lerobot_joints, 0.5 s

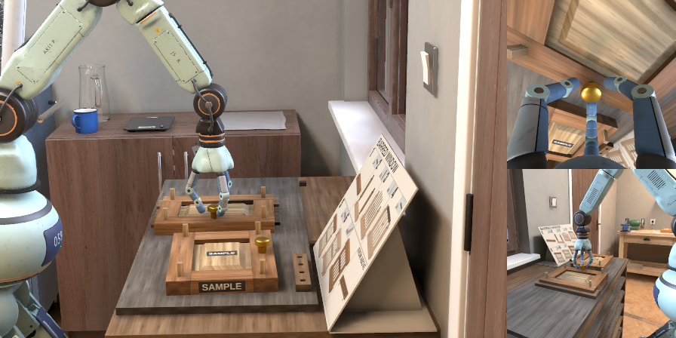R joints 2 26 112 1 34 -1, 437 -12 77, 0 1 -100, 100 -2 0, 43, tips 0 -29 146, 26 15 147, -25 15 147. Torso joints 265. Base. Camera 540 -1889 672, 0 97 -26, 100 0 -2
{"j1.pos": 1.7, "j2.pos": 26.2, "j3.pos": 112.0, "j4.pos": 1.0, "j5.pos": 33.5, "j6.pos": -1.2, "grip.pos": 30, "thumb_x.pos": 0.0, "thumb_y.pos": -29.0, "thumb_z.pos": 146.5, "index_x.pos": 25.5, "index_y.pos": 14.6, "index_z.pos": 146.5, "middle_x.pos": -25.3, "middle_y.pos": 14.8, "middle_z.pos": 146.6, "t1.pos": 265.0, "forward.pos": 0.0, "left.pos": 0.0, "turn_left.pos": 0.0}

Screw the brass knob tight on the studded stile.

{"j1.pos": 1.6, "j2.pos": 26.2, "j3.pos": 111.8, "j4.pos": 0.7, "j5.pos": 33.8, "j6.pos": -64.8, "grip.pos": 30, "thumb_x.pos": 0.0, "thumb_y.pos": -29.9, "thumb_z.pos": 146.4, "index_x.pos": 25.9, "index_y.pos": 14.9, "index_z.pos": 146.5, "middle_x.pos": -25.5, "middle_y.pos": 15.1, "middle_z.pos": 146.5, "t1.pos": 265.0, "forward.pos": 0.0, "left.pos": 0.0, "turn_left.pos": 0.0}
